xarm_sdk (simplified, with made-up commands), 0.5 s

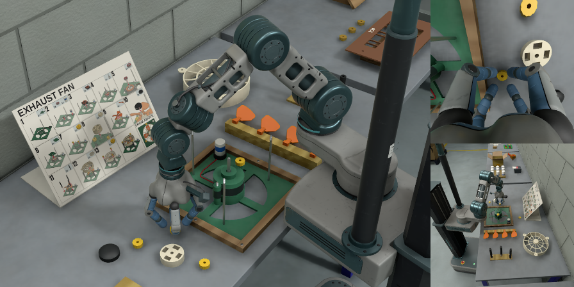R 333 382 841, 1 0 -100, 57 82 0, 35, tips 0 -27 157, 27 0 157, 0 27 157, -26 0 157. Base. Camera -609 1089 2024, 58 -52 -63, -67 -74 0
arm.set_servo_cartesian([332.6, 381.8, 841.2, 179.8, 0.2, 145.1])
arm.set_gripper_position(188)
arm.move_thumb(0.0, -27.1, 157.3)
arm.move_index(27.1, 0.0, 157.2)
arm.move_middle(0.0, 27.3, 157.3)
arm.move_ring(-26.4, 0.0, 157.0)
base.move(0.0, 0.0, 0.0)

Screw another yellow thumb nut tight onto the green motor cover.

arm.set_servo_cartesian([332.6, 382.1, 819.8, 179.8, 0.2, 145.1])
arm.set_gripper_position(186)
arm.move_thumb(0.0, -26.5, 157.4)
arm.move_index(26.7, 0.0, 157.4)
arm.move_middle(0.0, 27.4, 157.2)
arm.move_ring(-26.3, 0.0, 156.9)
